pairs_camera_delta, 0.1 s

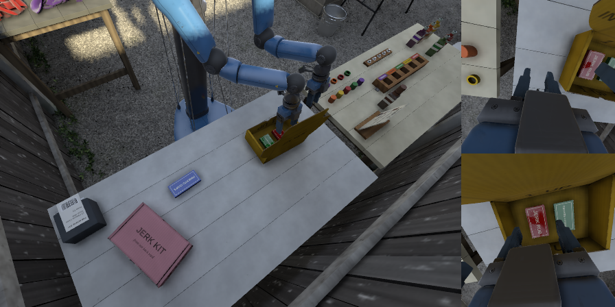R 252 -121 961, 6 62 78, -86 43 -27, 72. L 388 -248 1004, 6 60 79, -82 49 -31, 32. Base. Camera 893, 8 -43 -90

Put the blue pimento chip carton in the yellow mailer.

R: position x=-31 y=+7 z=-27 rotation rx=-0.4 ry=+2.3 rz=+4.8 grip=+21 | L: position x=+0 y=+0 z=+0 | base forward=+0 left=+0 turn_left=+0.0
